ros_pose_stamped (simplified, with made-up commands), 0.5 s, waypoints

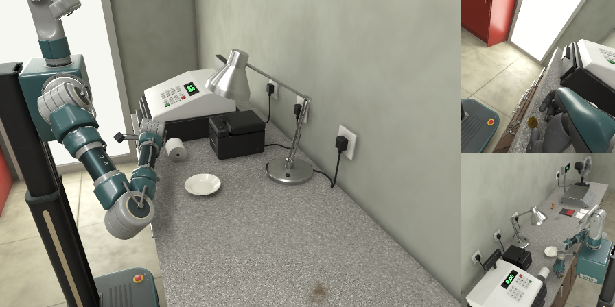R 245 -7 15, -10 0 -99, -1 100 0, 20, tips 17 22 107, 17 72 108, 6 43 74, -10 40 66, -21 39 60. Camera 220 -1109 679, 26 82 -50, 95 -31 -2
pose: {position: {x: 0.2452, y: -0.0066, z: 0.0150}, orientation: {x: 0.006, y: -0.999, z: -0.001, w: 0.051}}
gripper: {position: 0.0203}
thumb: {thumb_x: 0.0165, thumb_y: 0.0223, thumb_z: 0.1066}
index: {index_x: 0.0169, index_y: 0.0718, index_z: 0.1076}
middle: {middle_x: 0.0058, middle_y: 0.0434, middle_z: 0.0743}
ring: {ring_x: -0.0097, ring_y: 0.0399, ring_z: 0.0662}
little: {little_x: -0.0215, little_y: 0.0389, little_z: 0.0596}

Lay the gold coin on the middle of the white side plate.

pose: {position: {x: 0.2417, y: -0.0079, z: -0.0096}, orientation: {x: 0.005, y: -0.999, z: 0.005, w: 0.049}}
gripper: {position: 0.0206}
thumb: {thumb_x: 0.0161, thumb_y: 0.0215, thumb_z: 0.1063}
index: {index_x: 0.0163, index_y: 0.0720, index_z: 0.1080}
middle: {middle_x: 0.0058, middle_y: 0.0434, middle_z: 0.0744}
ring: {ring_x: -0.0097, ring_y: 0.0399, ring_z: 0.0663}
little: {little_x: -0.0206, little_y: 0.0389, little_z: 0.0593}
